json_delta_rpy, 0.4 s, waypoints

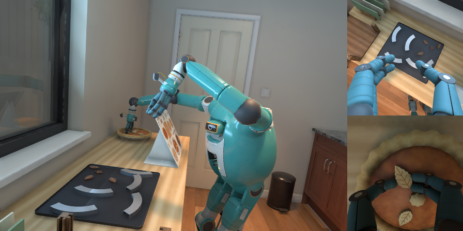R 503 -590 38, 11 -8 -99, -42 -91 2, 26, tips 0 -24 130, 12 20 130, -12 18 129. L 577 242 345, 54 2 -84, 1 -100 -1, 44, tips 0 31 146, 12 -30 146, -12 -30 146. Base. Camera 836 1134 496, -36 -92 -17, -93 35 10

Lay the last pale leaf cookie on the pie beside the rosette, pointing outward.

{"right": {"position": {"x": 0.0, "y": 0.1, "z": -1.0}, "rotation": {"roll": 0.1, "pitch": 0.0, "yaw": 0.0}, "grip": 0.24, "thumb": {"thumb_x": 0.0, "thumb_y": -3.0, "thumb_z": 0.1}, "index": {"index_x": 0.0, "index_y": 2.0, "index_z": 0.0}, "middle": {"middle_x": 0.0, "middle_y": 3.0, "middle_z": 0.0}}, "left": {"position": {"x": 0.1, "y": -0.2, "z": 0.1}, "thumb": {"thumb_x": 0.0, "thumb_y": 0.3, "thumb_z": 0.1}, "index": {"index_x": 0.0, "index_y": -0.3, "index_z": 0.1}, "middle": {"middle_x": 0.0, "middle_y": -0.3, "middle_z": 0.1}}, "base": {"forward": 0.0, "left": -0.1, "turn_left": 0.0}}
